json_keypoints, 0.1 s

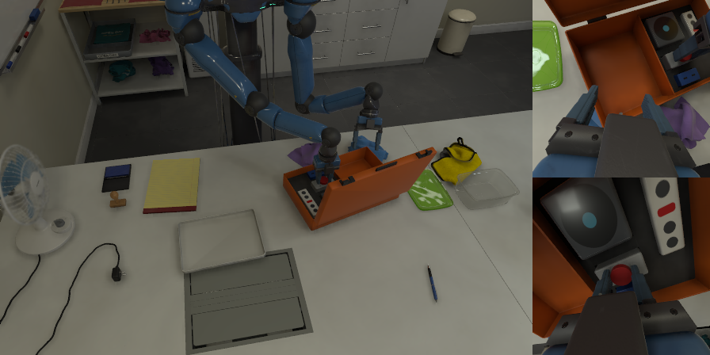R 491 244 74, 0 0 -100, 1 -100 0, 36. L 397 442 137, 54 -17 -82, -30 -95 0, 80. Base. Camera 1444 -144 1182, -67 11 -74, 16 99 0
{"right": {"points": [490.3, 244.0, 193.9, 490.3, 272.0, 73.9, 490.9, 216.2, 73.8]}, "left": {"points": [331.4, 462.9, 235.1, 381.7, 394.6, 136.6, 411.8, 489.9, 136.6]}, "base": [0.0, 0.0, 0.000]}

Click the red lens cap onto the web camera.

{"right": {"points": [490.3, 242.8, 197.6, 490.6, 253.1, 77.6, 490.8, 233.1, 77.6]}, "left": {"points": [330.9, 462.6, 235.1, 381.2, 394.3, 136.5, 411.3, 489.6, 136.6]}, "base": [-0.2, -0.3, 0.000]}
